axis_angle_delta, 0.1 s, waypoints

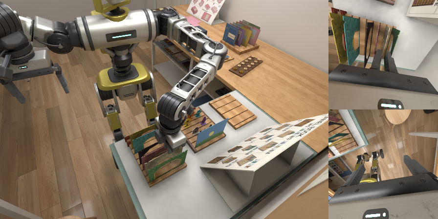R 298 -286 340, 0 0 -100, 0 -100 0, 110. L 511 35 160, 0 0 -100, 99 13 0, 14. Base. Camera 795 -110 700, -62 27 -73, 38 92 2

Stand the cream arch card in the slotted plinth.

right position: 0.0 0.0 -0.1
left position: 0.0 0.0 -2.0; rotation: -0.34 0.92 0.17 0.2
base: 0.0 0.0 0.0
